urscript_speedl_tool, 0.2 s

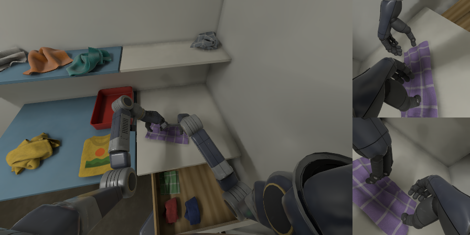R 23 617 403, -6 100 3, -7 -4 100, 43, tips 15 19 125, 21 78 126, 4 75 125, -12 77 122, -28 78 109. L -112 622 398, 1 100 0, -98 1 -22, 40, tips 15 -20 124, 21 -74 126, 4 -75 125, -13 -76 121, -28 -78 109. Base. Head -10 52. Camera 1440, 0 79 61, 100 0 0

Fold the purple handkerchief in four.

speedl(in_tool([0.018, 0.053, -0.037, 0.00, -0.02, -0.58]), a=5) # right
rq_move(159) # right
set_thumb([0.002, 0.025, -0.002]) # right
set_index([0.000, -0.026, -0.002]) # right
set_middle([0.000, -0.010, 0.000]) # right
set_ring([0.000, -0.012, 0.000]) # right
set_little([0.000, -0.006, 0.000]) # right
speedl(in_tool([0.018, 0.034, -0.030, -0.01, 0.04, 0.16]), a=5) # left
rq_move(163) # left
set_thumb([0.003, -0.029, -0.004]) # left
set_index([0.000, 0.017, -0.002]) # left
set_middle([0.000, 0.016, -0.002]) # left
set_ring([0.000, 0.000, 0.000]) # left
set_little([0.000, 0.011, 0.001]) # left
set_base([0.000, 0.000, 0.00])
set_head([0.00, 0.00])
